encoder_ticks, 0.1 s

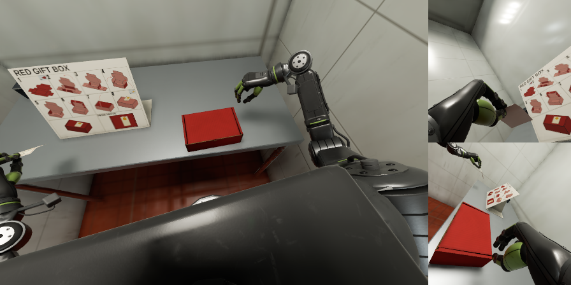R joints 26 37 -2 95 84 -88 -49, 480 -250 957, 10 26 -96, 40 88 27, 10, tips 15 34 124, 24 59 125, 6 60 125, -10 40 66, -22 39 60. L joints -43 36 33 121 103 16 -57, 390 504 1010, 85 27 -45, -43 -14 -89, 0, tips 15 -39 124, 23 -49 125, 7 -52 125, -10 -42 57, -22 -41 52. Torso joints 445. Base. Head -15 61. Camera 83 -17 1396, 46 -13 -88, -26 -96 0
2349,2473,2024,3134,3006,1052,1496,10,15,34,124,24,59,125,6,60,125,-10,40,66,-22,39,60,1560,2463,2428,3428,3220,2232,1404,0,15,-39,124,23,-49,125,7,-52,125,-10,-42,57,-22,-41,52,445,0,0,2048,1873,2746

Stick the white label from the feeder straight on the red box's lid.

2398,2446,1936,3138,2966,1028,1497,10,15,34,124,24,59,125,6,60,125,-10,40,66,-21,39,60,1555,2468,2349,3492,3261,2300,1313,0,16,-46,121,23,-49,125,6,-49,124,-10,-41,58,-21,-42,52,445,0,0,2048,1875,2746
